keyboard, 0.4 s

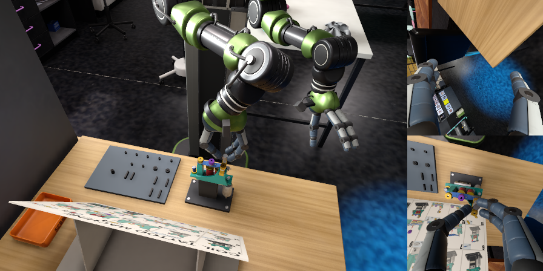R 52 478 404, 5 100 -1, 100 -5 3, 10, tips 0 -15 145, 12 11 145, -12 14 146. L 343 525 480, 20 72 -66, -21 69 69, 126, tips 0 75 145, 12 -74 147, -12 -74 147. Base. Camera 1533, 1 72 69, 100 -1 0

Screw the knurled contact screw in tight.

R> d1 f1 s3 q8 z8 thumb 0 -3 0 index 0 4 1 middle 0 2 0
